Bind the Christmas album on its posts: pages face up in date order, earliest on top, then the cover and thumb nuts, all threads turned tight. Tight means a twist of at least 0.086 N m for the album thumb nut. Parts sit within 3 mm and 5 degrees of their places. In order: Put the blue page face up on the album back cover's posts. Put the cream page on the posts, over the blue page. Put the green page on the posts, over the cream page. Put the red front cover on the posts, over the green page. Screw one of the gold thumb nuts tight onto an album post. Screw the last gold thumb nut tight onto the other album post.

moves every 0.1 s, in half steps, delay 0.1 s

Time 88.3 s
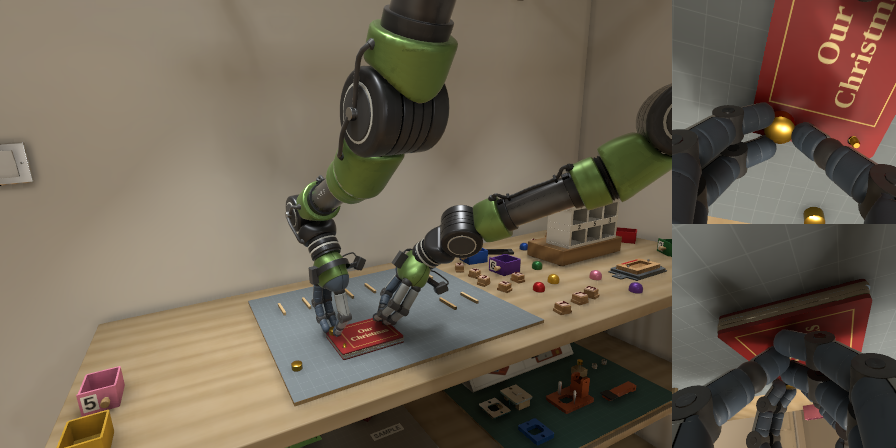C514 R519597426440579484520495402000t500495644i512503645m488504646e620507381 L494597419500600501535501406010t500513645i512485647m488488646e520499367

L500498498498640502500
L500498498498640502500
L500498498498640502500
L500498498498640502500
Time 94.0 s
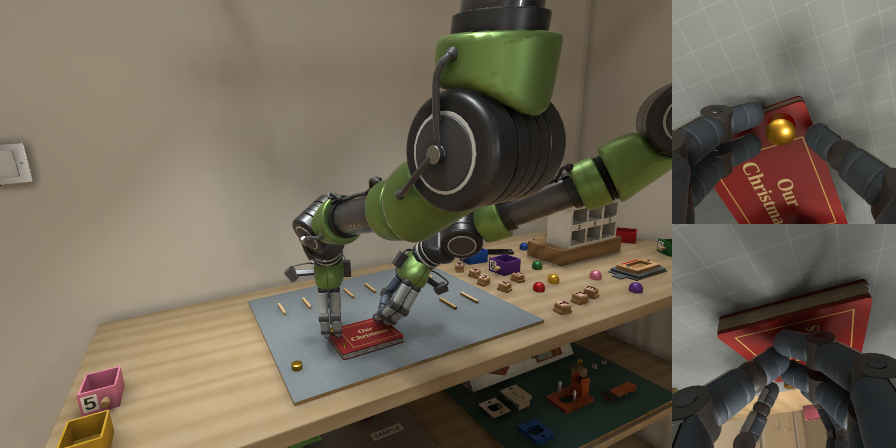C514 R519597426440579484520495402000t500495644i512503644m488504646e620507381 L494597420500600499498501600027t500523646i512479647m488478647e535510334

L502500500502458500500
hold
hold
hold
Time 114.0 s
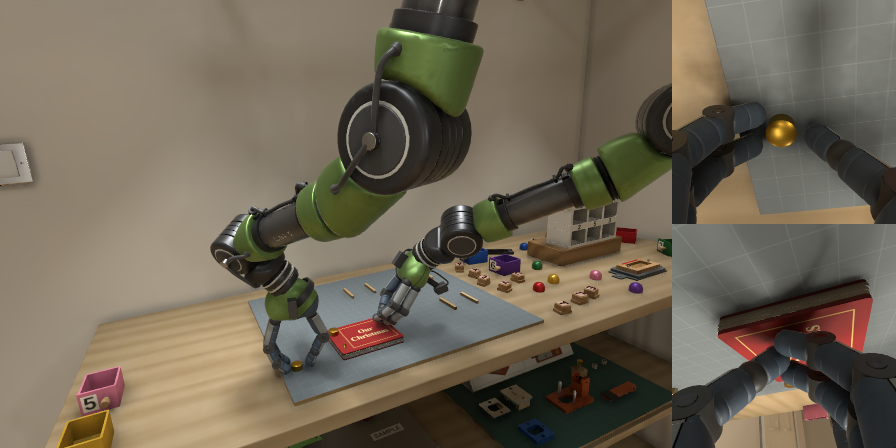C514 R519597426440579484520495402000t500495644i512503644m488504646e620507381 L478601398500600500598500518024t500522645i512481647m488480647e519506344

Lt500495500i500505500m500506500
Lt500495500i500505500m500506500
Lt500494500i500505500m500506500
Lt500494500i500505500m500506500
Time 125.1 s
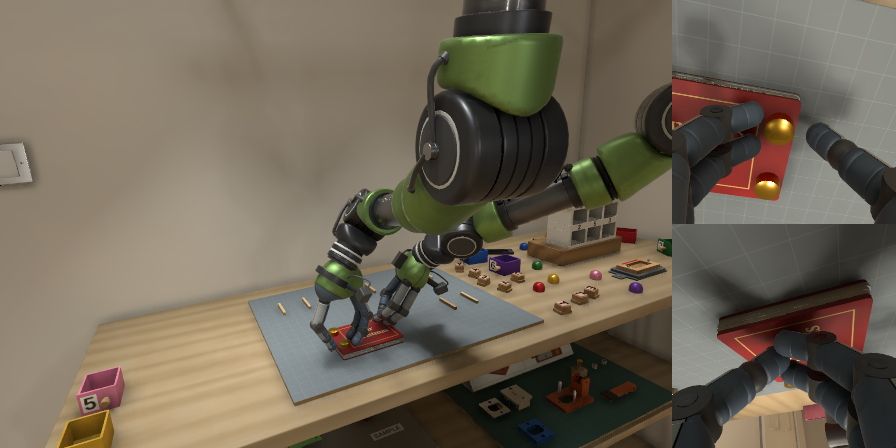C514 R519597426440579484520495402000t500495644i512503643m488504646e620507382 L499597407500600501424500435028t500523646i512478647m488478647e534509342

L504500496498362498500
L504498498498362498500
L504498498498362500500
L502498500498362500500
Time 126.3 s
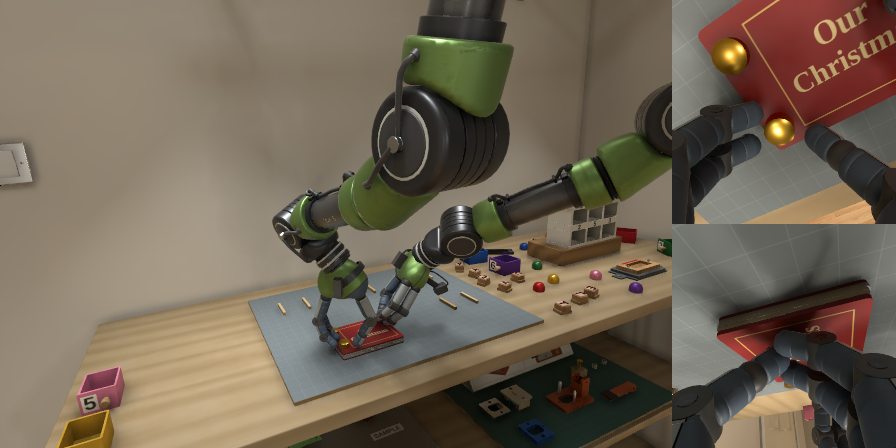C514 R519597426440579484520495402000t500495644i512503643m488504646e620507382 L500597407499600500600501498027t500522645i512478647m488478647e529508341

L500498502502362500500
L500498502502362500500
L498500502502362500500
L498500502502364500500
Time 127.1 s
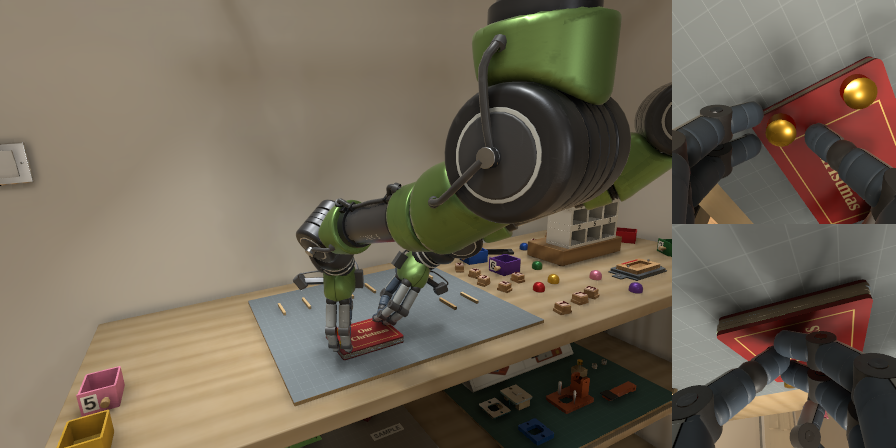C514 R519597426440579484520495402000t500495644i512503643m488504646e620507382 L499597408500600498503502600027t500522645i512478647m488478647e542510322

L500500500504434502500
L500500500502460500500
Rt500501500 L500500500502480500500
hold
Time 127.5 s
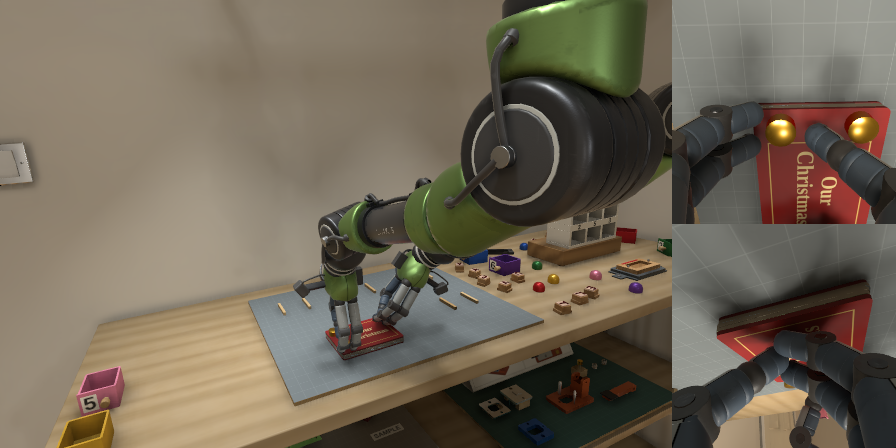C514 R519597426440579484520495402000t500494644i512503643m488504646e620507382 L499597408500600500468500595027t500522645i512478647m488478647e543510320

hold
hold
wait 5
Lt500496500i500506500m500505500
hold
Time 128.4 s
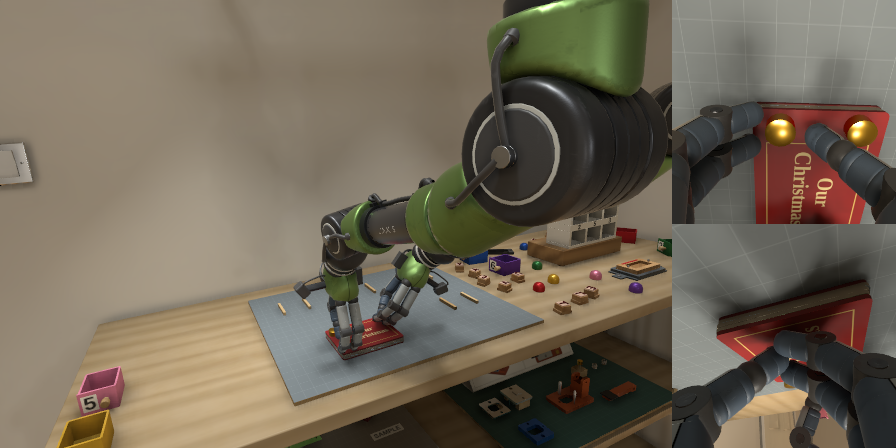C514 R519597426440579484520495402000t500494644i512503643m488504646e620507382 L499597408500600500466500594025t500521645i512479647m488479647e543510320

Lt500496500i500506500m500505500
Lt500496500i500506500m500505500
Lt500496500i500506500m500505500
Lt500496500i500506499m500505500
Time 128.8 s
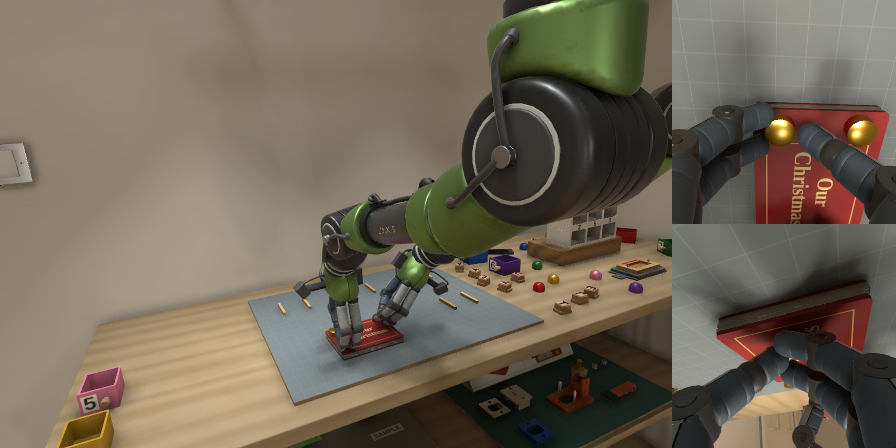C514 R519597426440579484520495402000t500494644i512503643m488504646e620507382 L499597408500600500466500594014t500516645i512486647m488485647e543510320

L500500500t500498500i500501499m500501500
Lt500498499i500504498m500502499
Lt500495498i500506498m500505498
Lt500493497i500507497m500506497
L500500502500508500500i500507498m500506498
L502500502500524500500
L502500502498546500500
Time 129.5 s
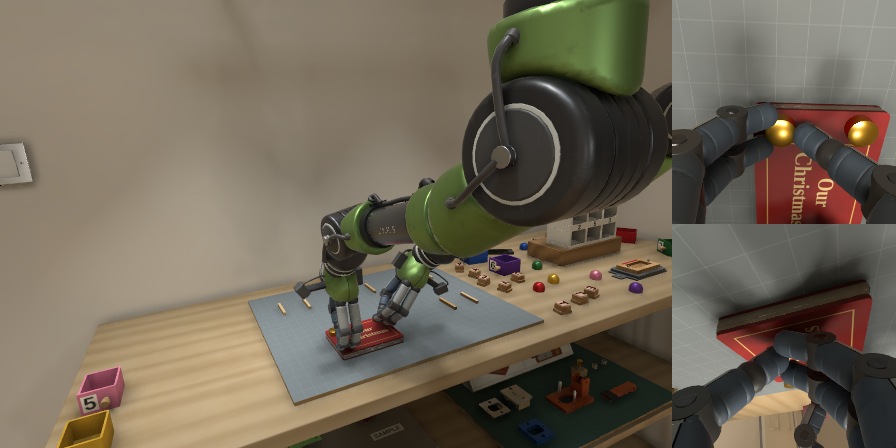C514 R519597426440579484520495402000t500494644i512503643m488504646e620507382 L499598408500600500468500595011t500514645i512487647m488486646e543510320

L502500502498570500500
L504500502500592500500
L504500502500612500500
L504500500502626498500
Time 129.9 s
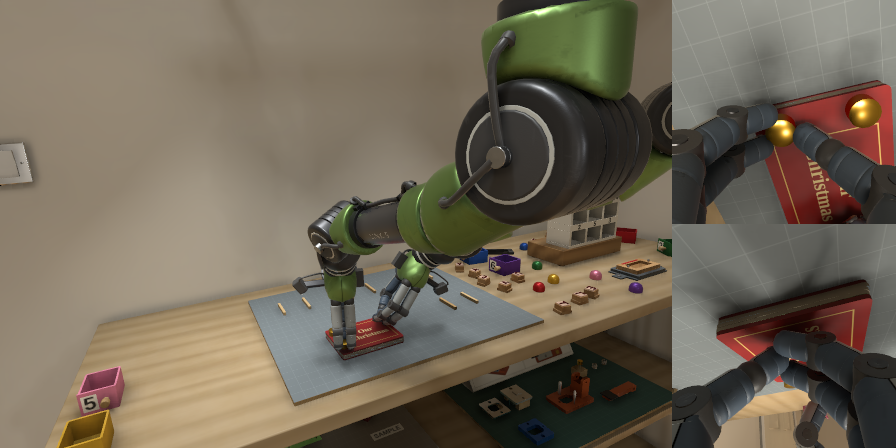C514 R519597426440579484520495402000t500494644i512503643m488504646e620507382 L499598408500600499501501600011t500514645i512487647m488486646e542510323

L504498500502634498500
L504498498502638498500
L504500496500638498500
L504500496500638498500
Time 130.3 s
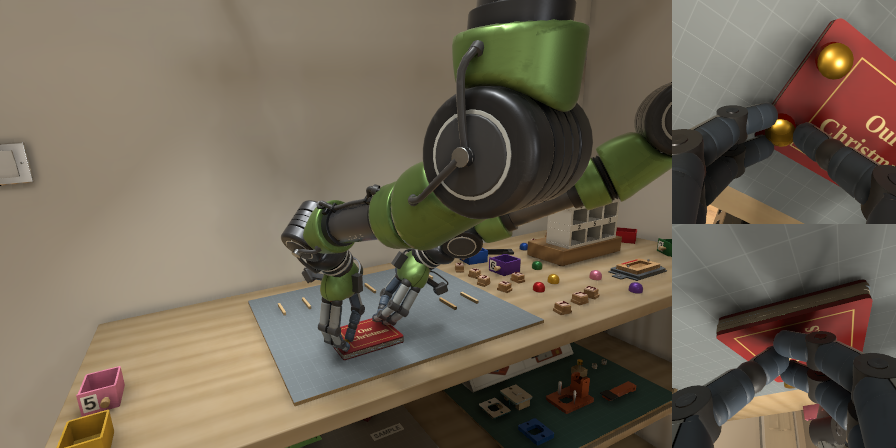C514 R519597426440579484520495402000t500494644i512503643m488504646e620507382 L500598408499600500569501573011t500514645i512487647m488487646e536510331

L504500496498638498500
L502498496498640498500
L502498494498640498500
L500498494498638498500
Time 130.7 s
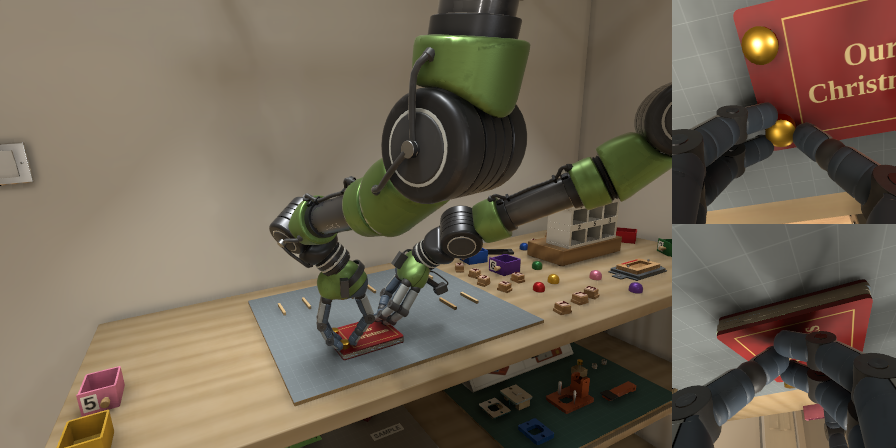C514 R519597426440579484520495402000t500494644i512503643m488504646e620507382 L500598407499600501599501490011t500514645i512487647m488487646e527508344

L500500494498638500500
L500500496498638500500
L498500496498638500500
L498498496498638500500
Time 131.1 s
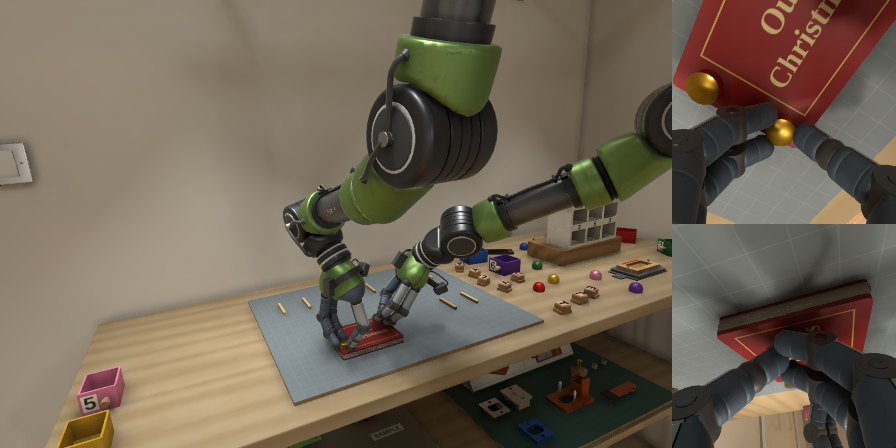C514 R519597426440579484520495402000t500494644i512503643m488504646e620507382 L500598407499600501569501428010t500514644i512487647m488487646e526506350

L498498496498638500500
L496498496498638502500
L496500498498638502500
Rt500502499 L496498498498638502500i500508497m500506498
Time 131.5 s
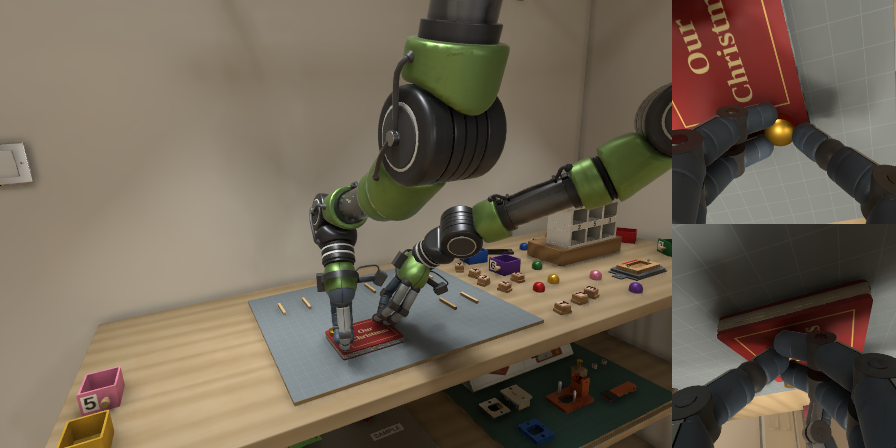C514 R519597426440579484520495402000t500494644i512503643m488504646e620507382 L499598407500600501486501401010t500514644i512487647m488486647e531507349

L496498500498640502500
Rt500502500 L496498500500640502500
L496500502500640502500
L498498502500638502500
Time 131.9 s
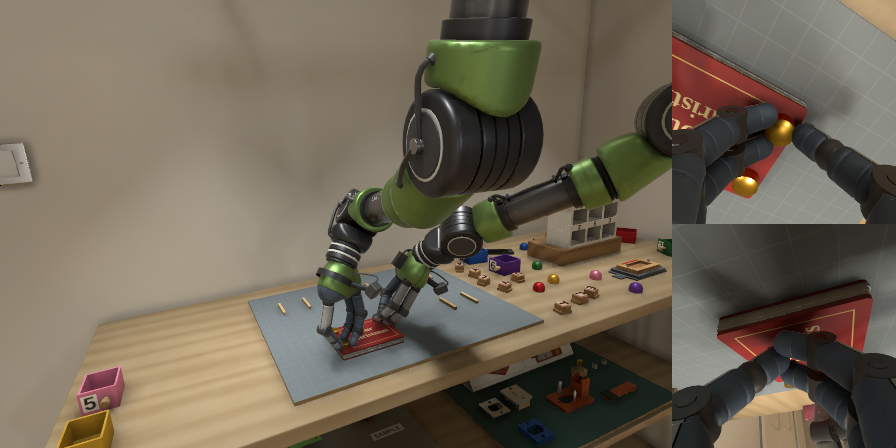C514 R519597426440578484520495402000t500495644i512503643m488504646e620507382 L499598407501600500425500434010t500514644i512487647m488486647e535509342

L498498504500638500500
Rt500501499 L498498504502638500500
L498498504502636500500
L500498504504628500500
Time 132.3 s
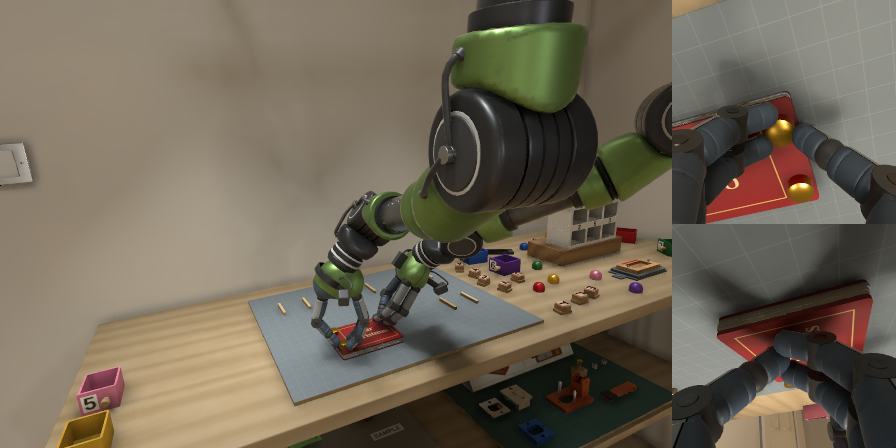C514 R519597426440578484520495402000t500495645i512503643m488504646e620507382 L499598407501600498400501508010t500514644i512487647m488486647e538510330

L500500504504616500500
L500500502506598500500
L500500502506578500500
L500498502506554500500
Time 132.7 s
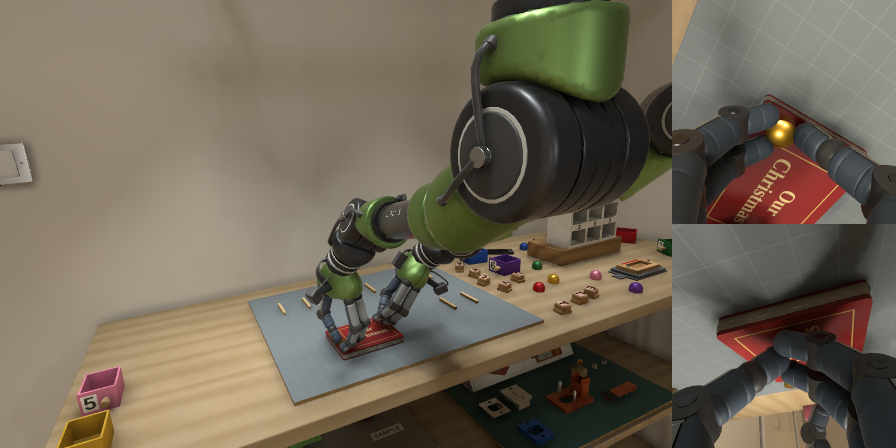C514 R519597426440579484520495402000t500495644i512503643m488504646e619507382 L499598407500600498433501574010t500515645i512488647m488487647e542510321

hold
hold
L500500502
hold
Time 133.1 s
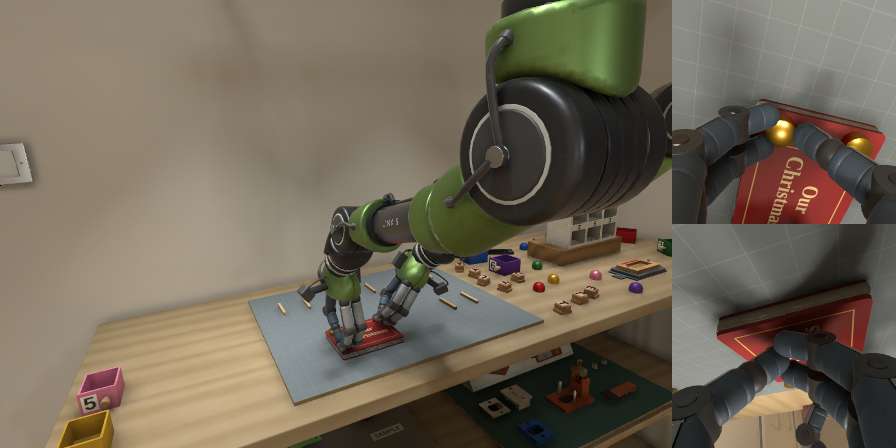C514 R519597426440578484520495402000t500495644i512503643m488504646e619507382 L499598407499600500447500585010t500515644i512488647m488487647e542510320

hold
L500498502500494500500t500497499i500503499m500503499
L500498502500488500500t500501500i500501500m500501500
L500498502500480500500t500502500i500499500m500498500
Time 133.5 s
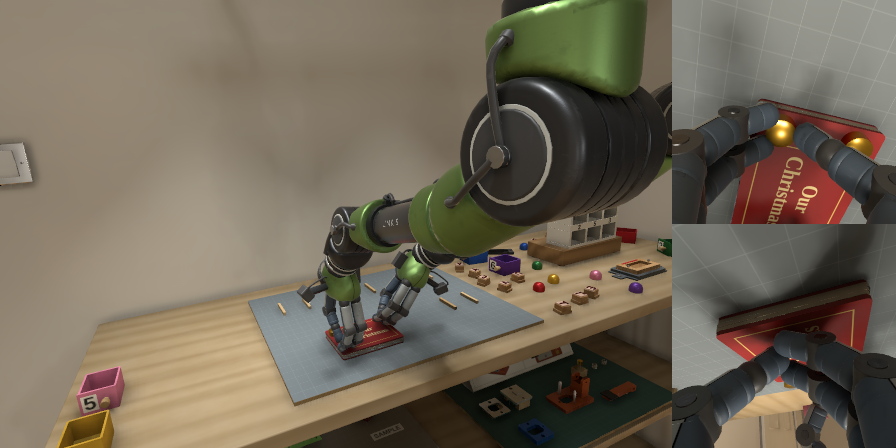C514 R519597426440579484520495402000t500495644i512503643m488504646e619507382 L499598408500600500445500583011t500515645i512488647m488486647e542510320

L498498502500470500500t500503500i500498500m500497500
L498498502500448500500t500504500i500496500m500496500
L498498500500424500500t500505500i500491499m500494499
L498498498500400500500i500491499
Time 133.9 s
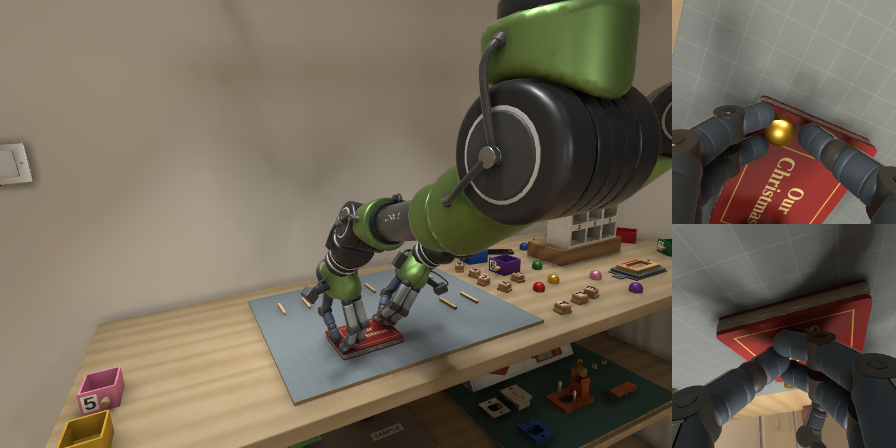C514 R519597426440579484520495402000t500495644i512503643m488504646e620507382 L499597408500600499425501566020t500519645i512483647m488482647e541510322

L498498498502382500500t500503501i500494500m500497500
L498498498502370502500i500498500
L498498498500364502500
L500498498500362502500i500501500
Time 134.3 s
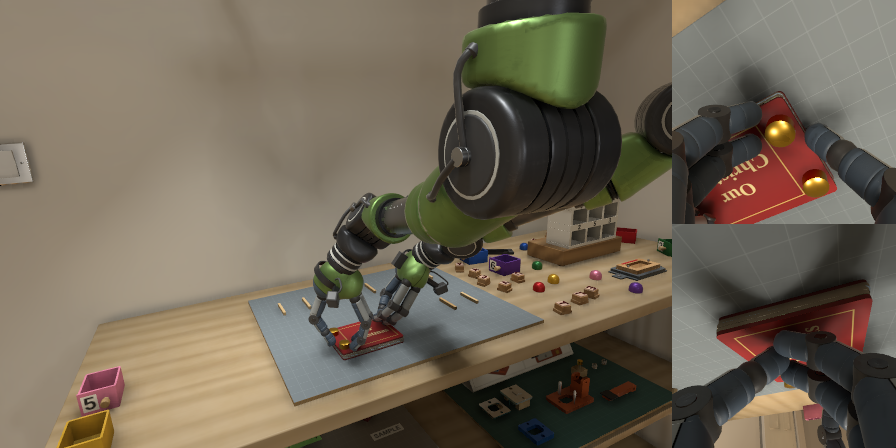C514 R519597426440579484520495402000t500495644i512503643m488504646e620507382 L499597407501600500400501501027t500522646i512478647m488479647e538510330

L502498498500362502500
L502500496498362500500
L502500496498360500500
L502500496498360500500
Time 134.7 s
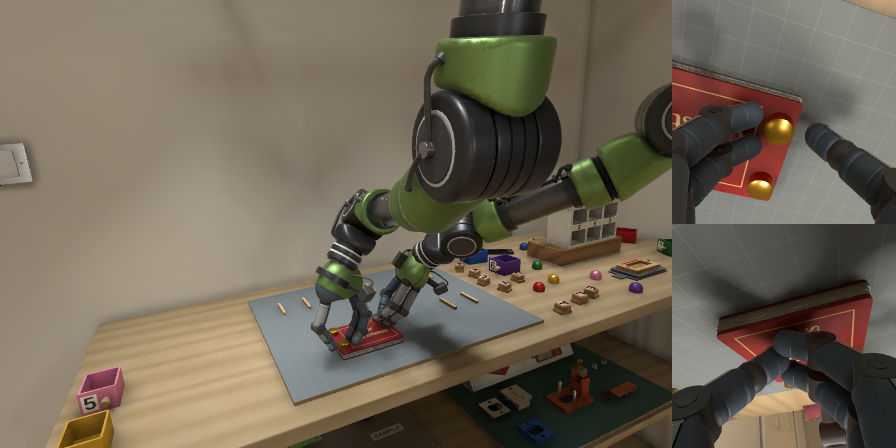C514 R519597426440579484520495402000t500495644i512503643m488504646e620507382 L499598407500600501430501428027t500522646i512478647m488479647e534509342

L504498498498360500500
L504498498498362498500
L504498498500362498500
L504498498500362498500
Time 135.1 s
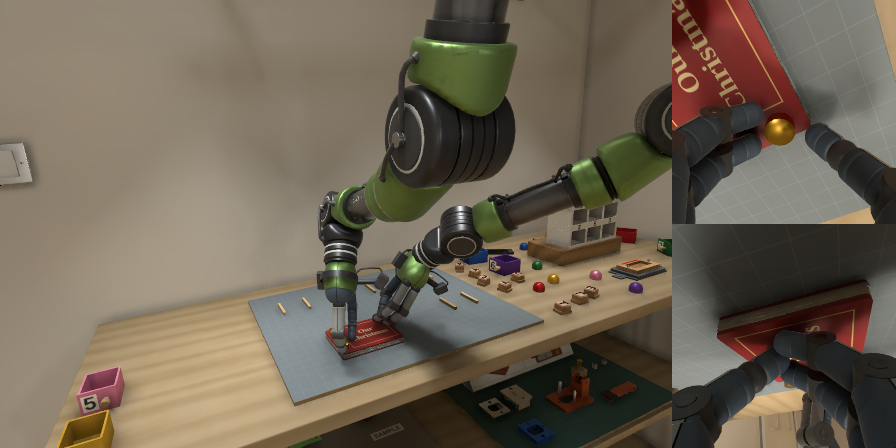C514 R519597426440579484520495402000t500495644i512503643m488504646e620507382 L499598407499600501504501400027t500522646i512478647m488479647e529506351

L504498498500362498500
L502498500498362498500
L502500500498362498500
L502500500500362498500
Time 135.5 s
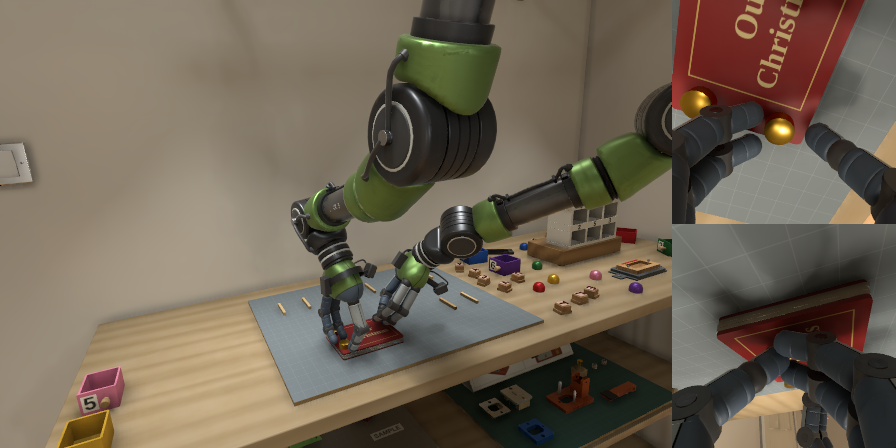C514 R519597426440579484520495402000t500495644i512503643m488504646e620507382 L500597407499600500575501433027t500522646i512478647m488479647e526506350

L504500500500362500500
L502498502500362500500
L502498502500360498500
L502498502502360498500
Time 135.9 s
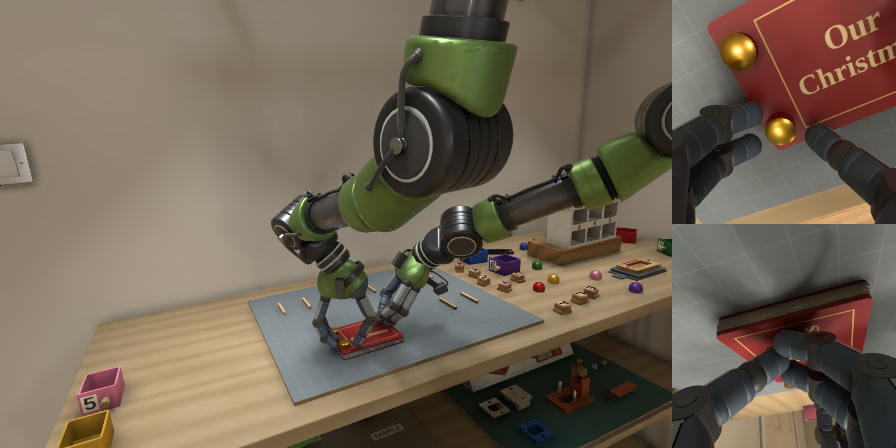C514 R519597426440579484520495402000t500495644i512503643m488504646e620507382 L500597407499600499600501508027t500522646i512478647m488479647e529508341

L502498502502362498500
L500498502502362500500
L498498502502362500500
L498500502502364500500
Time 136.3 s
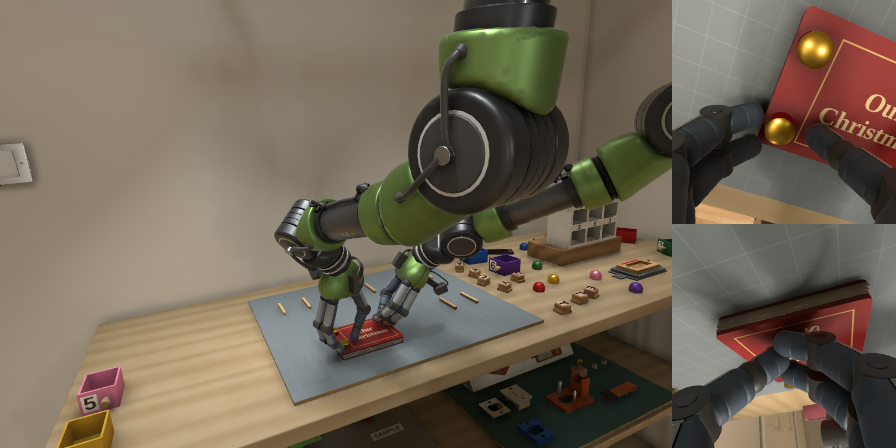C514 R519597426440579484520495402000t500495644i512503643m488504646e620507382 L500597408500600499563501578027t500522646i512478647m488479647e537510330

L498500502502368502500
L498500502502378502500
L498498502504392502500
L500500502504412502500
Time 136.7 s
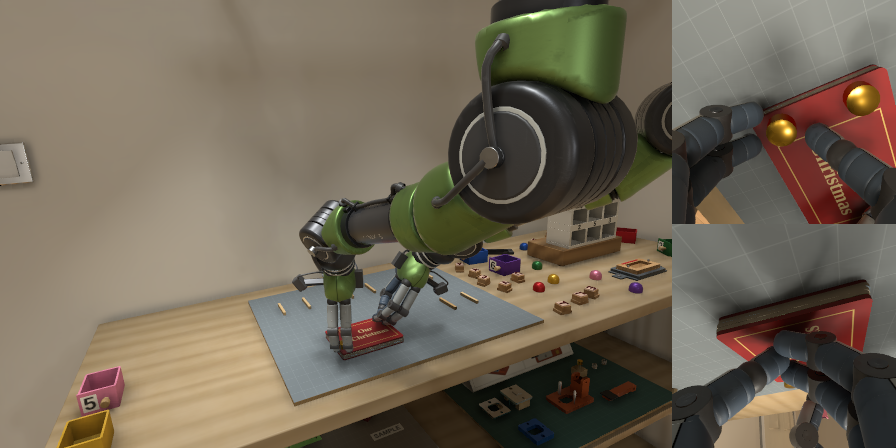C514 R519597426440579484520495402000t500495644i512503643m488504646e619507382 L499598408500600499496501600027t500522646i512478647m488479647e542510323

L500500500504434502500
L502500500502460500500
L502498500502480500500
hold
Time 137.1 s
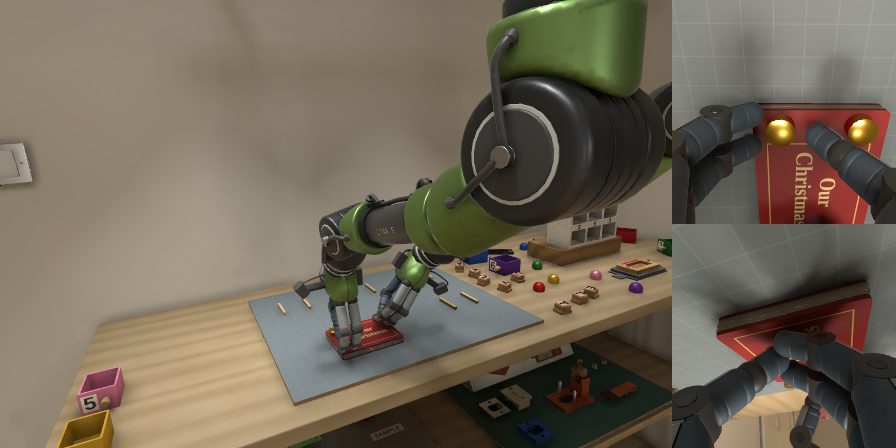C514 R519597426440579484520495402000t500495644i512503643m488504646e619507382 L499597408500600500467500594027t500522646i512478647m488479647e543510320

Rt500501500
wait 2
Lt500495500i500505500m500505500
hold
Lt500495500i500505500m500505500
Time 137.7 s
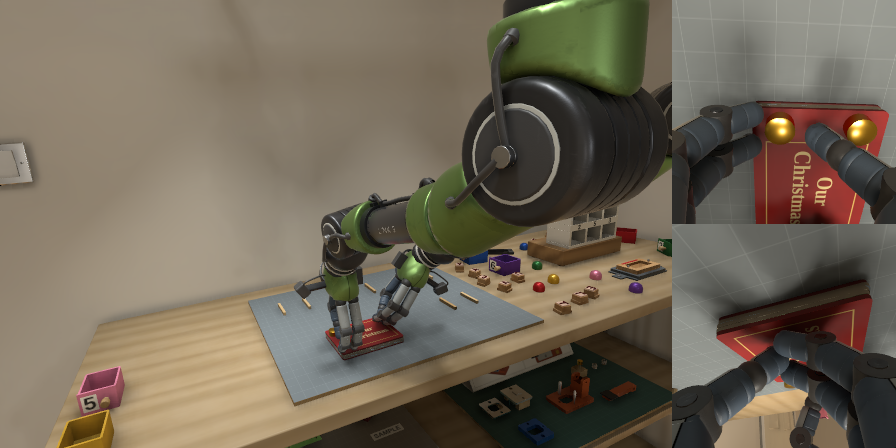C514 R519597426440579484520495402000t500495645i512503643m488504646e620507382 L499597408500600501466499594023t500520646i512480647m488481647e543510320

Lt500495500i500505500m500505500
L500500500t500495500i500505500m500505500
Lt500495500i500505500m500505500
Lt500498499i500501499m500502499
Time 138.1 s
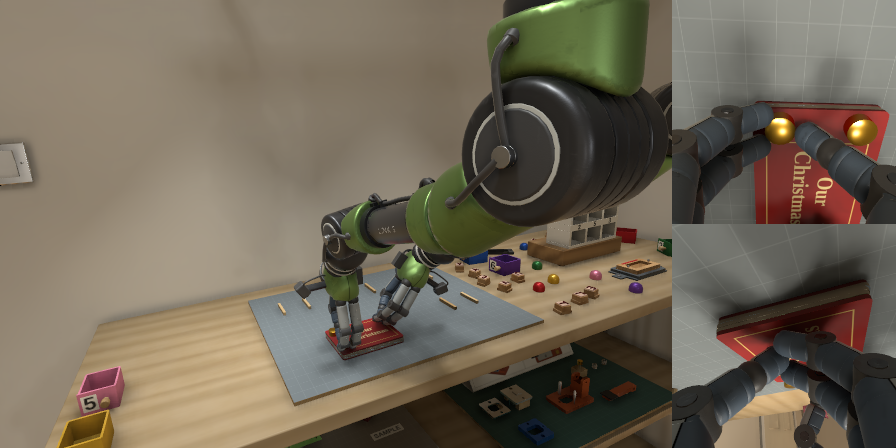C514 R519597426440579484520495402000t500495645i512503643m488504646e619507382 L499597408500600500466499594012t500515646i512485647m488486647e543510320

Lt500496498i500503498m500504498
Lt500493496i500506497m500506497
hold
L500500500500508500500
L500500500500524500500t500494498
L500500500498546500500
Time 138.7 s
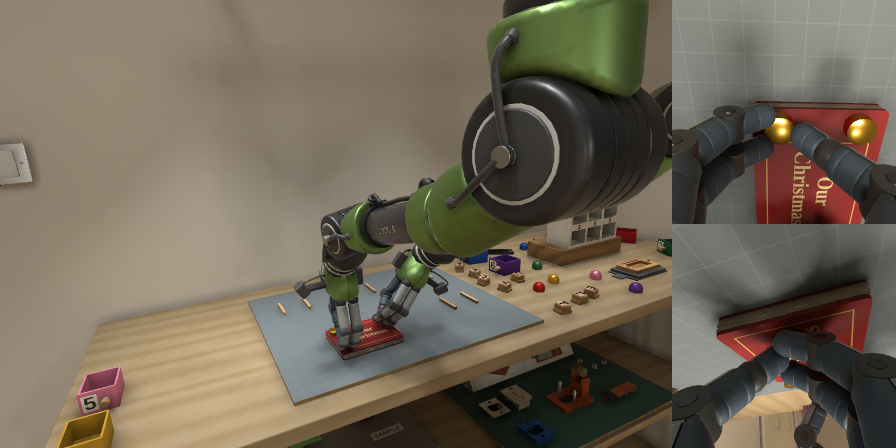C514 R519597426440579484520495402000t500495645i512503643m488504646e619507382 L499597408500600500470500595010t500513644i512486646m488487646e543510320

L502500500498570500500
L502500500500592500500
L502500500500612500500
L504500498502626498500
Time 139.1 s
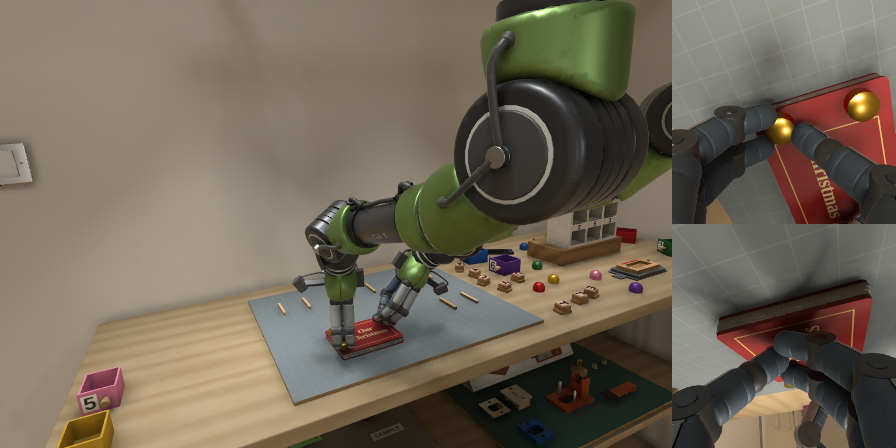C514 R519597426440578484520495402000t500495645i512503643m488504646e619507382 L499597408499600499517501599010t500514645i512487646m488487646e541510324

L504500498502634498500
L504500496500638498500
L502500496500640498500
L502500496498640498500
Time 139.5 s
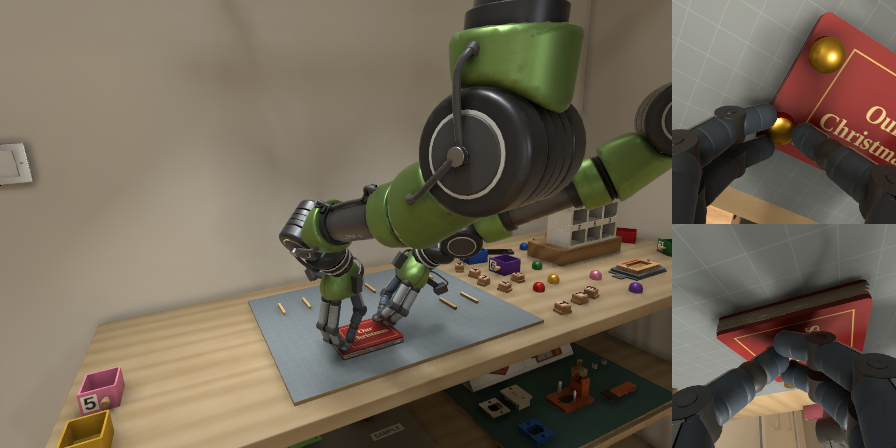C514 R519597426440579484520495402000t500495645i512503643m488504646e620507382 L500597407499600500582501557010t500514645i512487646m488487646e534510333

L502500496498640498500
L502500494498638498500
L500500494498638498500
L500500494498638498500
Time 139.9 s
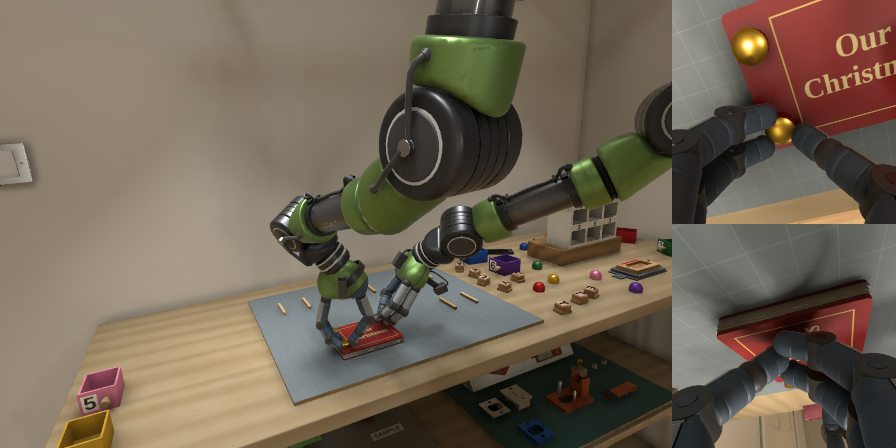C514 R519597426440579484520495402000t500495645i512503643m488504646e620507382 L500597407499600501600501490009t500513645i512487646m488487646e529508342

L500500496498638500500
L498500496498638500500
L498500496498638500500
L498500496498638500500
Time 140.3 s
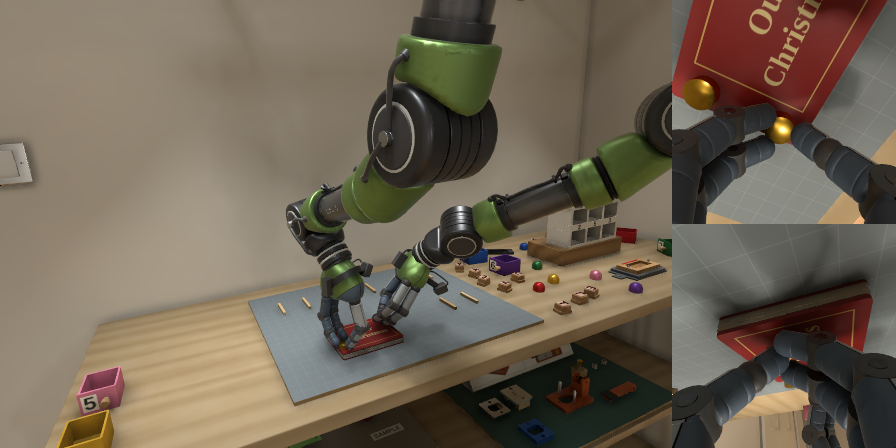C514 R519597426440578484520495402000t500495645i512503643m488504646e620507382 L500597407500600501554501416009t500513645i512486646m488487646e527506351

L498500496498638500500t500496499i500504499m500503499
L496500498498638502500
L496500498498638502500
L496500500498640502500
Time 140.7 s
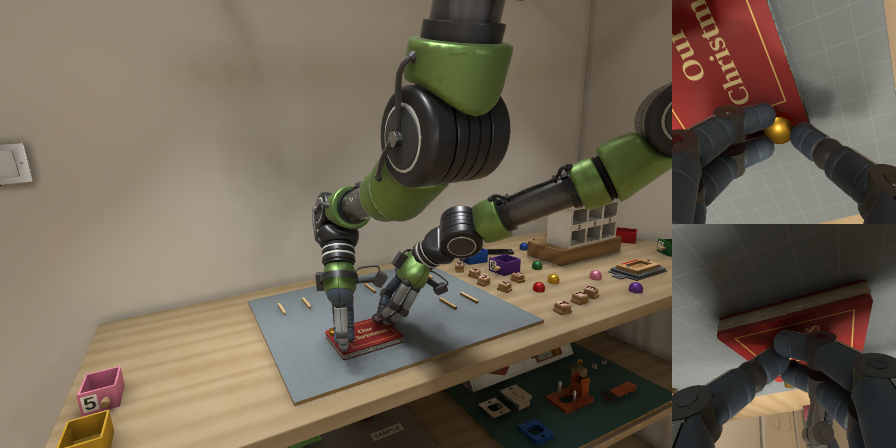C514 R519597426440578484520495402000t500495645i512503643m488504646e620507382 L499597406500600501477501403009t500513645i512486646m488487646e531507349

L498500500498640502500
L498500500500640502500
L498500502500640502500
L498500502500640502500
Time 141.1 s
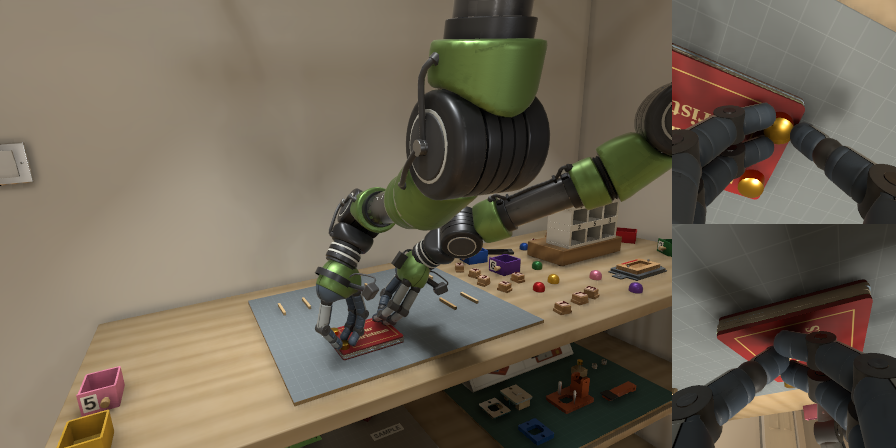C514 R519597426440578484520495402000t500495645i512503643m488504646e620507382 L499597407501600500414500450009t500513645i512486646m488487646e536509339

L498500502500640502500t500497499
L498500502502638500500
L500500502502636500500
L500500502502628500500
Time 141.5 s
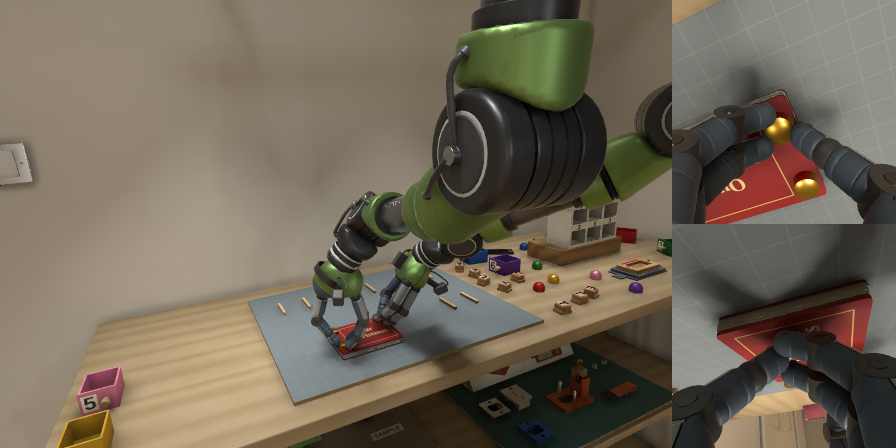C514 R519597426440578484520495402000t500495645i512503643m488504646e619507382 L499597407501600499404501527009t500513645i512487646m488487646e539510327

L500500502504616500500
L500502500504596500500
L502502500504576500500
L502502500504552502500
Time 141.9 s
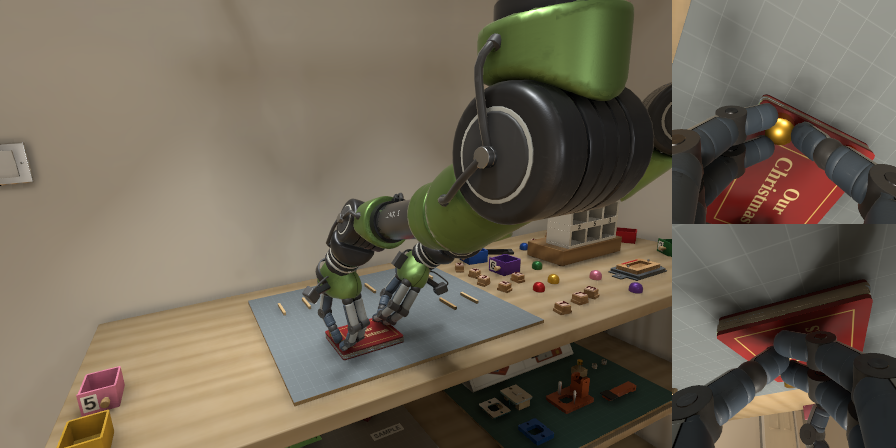C514 R519597426440578484520495402000t500495645i512503643m488504646e619507382 L499597408500600498436501577009t500513645i512488646m488487646e542510321

L500502500504530500500
hold
hold
hold
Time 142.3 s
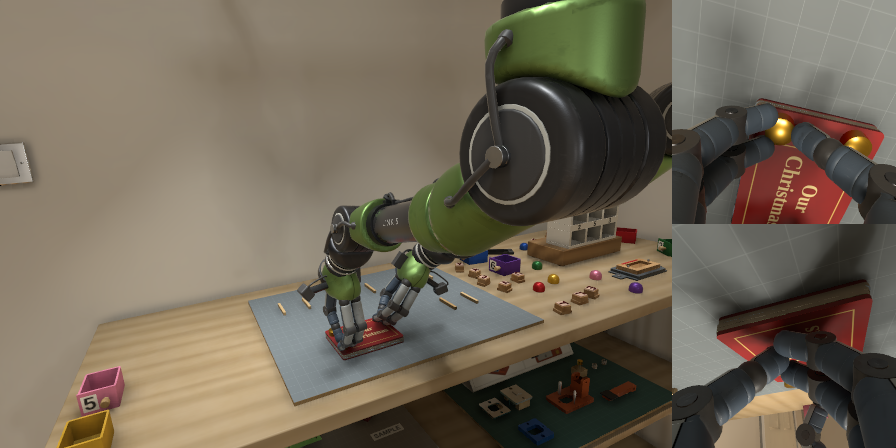C514 R519597426440578484520495402000t500495645i512503643m488504646e619507382 L499597408499600500447500585009t500513645i512488646m488487646e542510320

hold
L500500498502492498500t500497499i500502500m500502500
L500500500502486498500t500499500i500501500m500501500
L500500500500478498500t500501500i500499500m500499500
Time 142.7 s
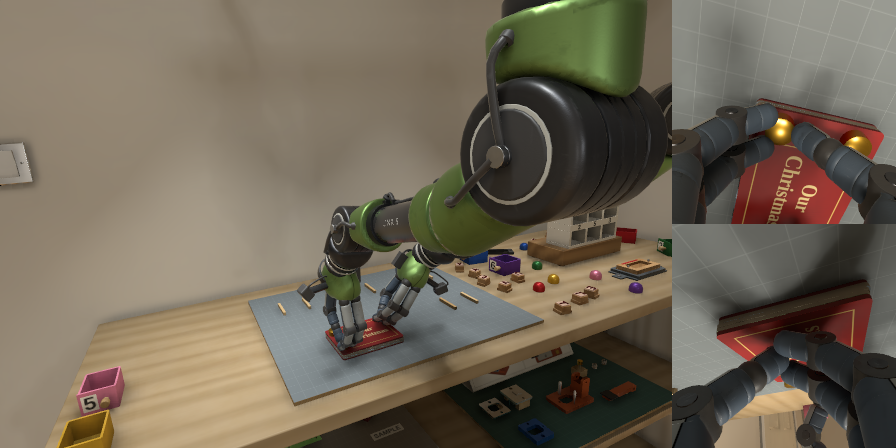C514 R519597426440578484520495402000t500495645i512503643m488504646e619507382 L499597408499600500445500584010t500514645i512487646m488487646e542510320

L498500500500468498500t500502500i500498500m500498500
L498500500500448498500t500503500i500496500m500497500
L498498500500426500500t500504500i500495500m500496500
L498498500500402500500t500507500i500494500m500493500
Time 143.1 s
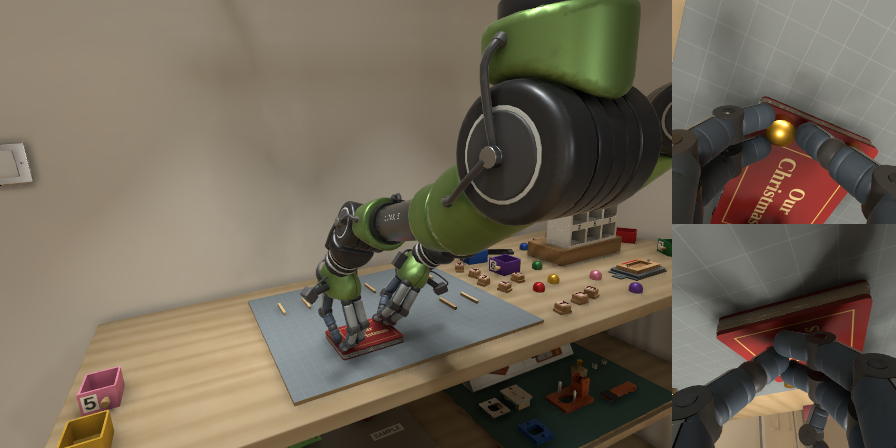C514 R519597426440579484520495402000t500495645i512503643m488504646e619507382 L499598407501600499425501566016t500517645i512484646m488484646e541510322

L498498500502384502500i500495500
L498498498502370502500
L498498498502364504500t500501500m500499500
L498498498500362502500
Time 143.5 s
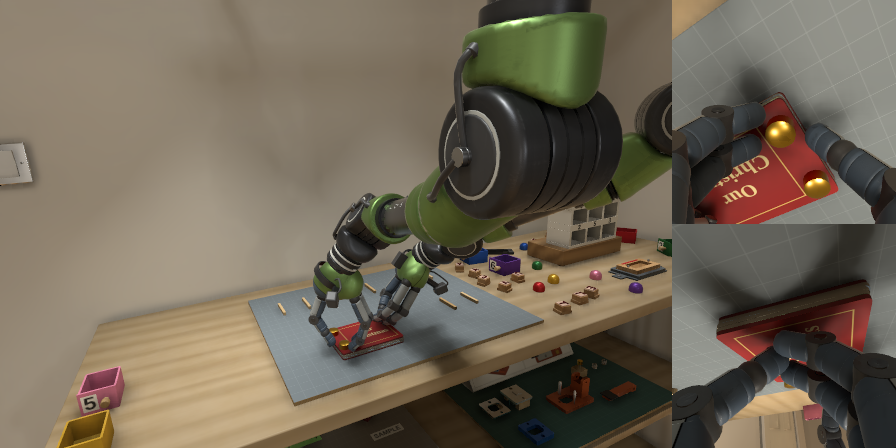C514 R519597426440579484520495402000t500495645i512503643m488504646e619507382 L499598407501600500400501502027t500523645i512479646m488478646e538510329

L500498498500362502500i500499500
L502498498498362500500
L504498496498362500500
L504500498498362500500
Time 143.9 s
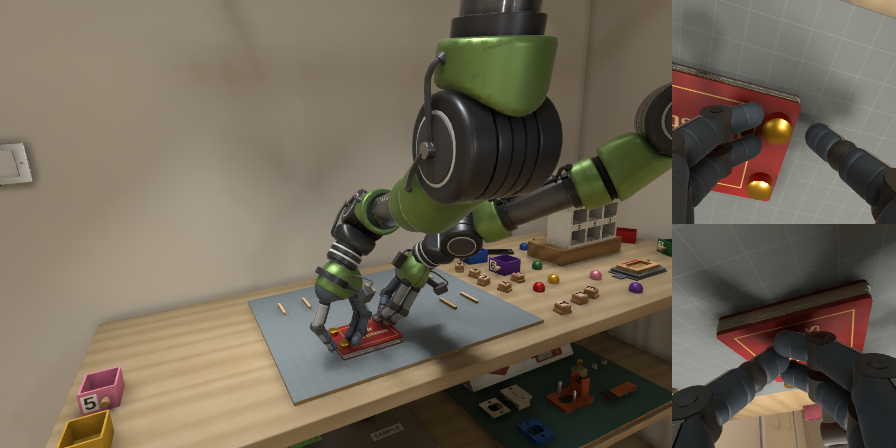C514 R519597426440579484520495402000t500495645i512503643m488504646e620507382 L499597406500600501429500429027t500523645i512479646m488478646e534509342

L504500498498362498500
L502498498498364498500
L502498498500364498500
L504498498500364500500
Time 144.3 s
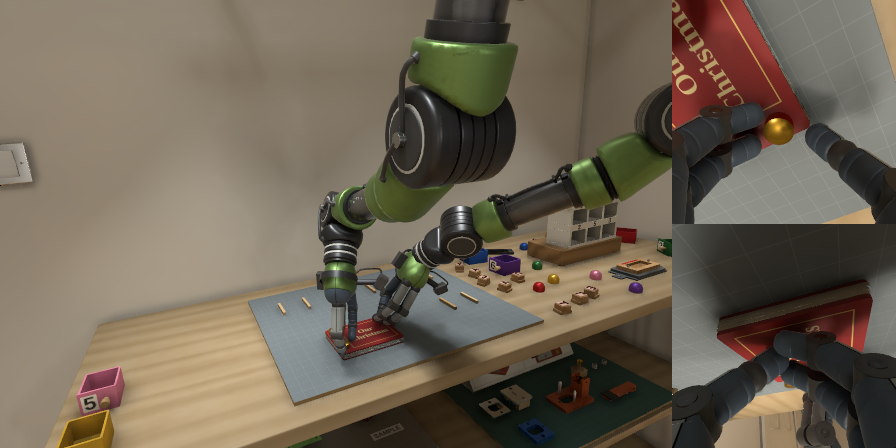C514 R519597426440578484520495402000t500495645i512503643m488504646e620507382 L499598406500600501501501400027t500523645i512479646m488478646e529506351

L504500498500366500500
L502500500498378498500
L502500500498398498500
L502500500500432498500
